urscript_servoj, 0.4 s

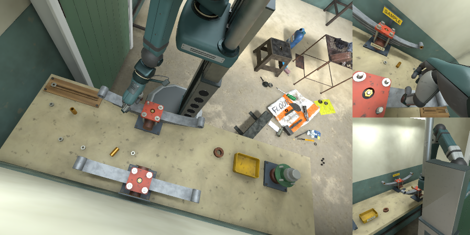R joints -67 42 128 -29 2, 231 439 164, -1 3 -100, 43 90 2, 16, tips 18 25 107, 17 69 108, 6 43 74. Torso joints 824. Base. Camera 112 741 866, -9 -41 -91, -95 -24 21
servoj([-1.1641, 0.7411, 2.2354, -0.5036, 0.0413])
rq_move(212)
set_thumb([0.018, 0.025, 0.107])
set_index([0.017, 0.069, 0.108])
set_middle([0.006, 0.043, 0.074])
set_torso([0.824])
set_base([0.000, 0.000, 0.0000])

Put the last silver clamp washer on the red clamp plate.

servoj([-0.9658, 0.7070, 2.1331, -0.3563, 0.0326])
rq_move(211)
set_thumb([0.017, 0.025, 0.107])
set_base([0.000, 0.000, -0.0001])
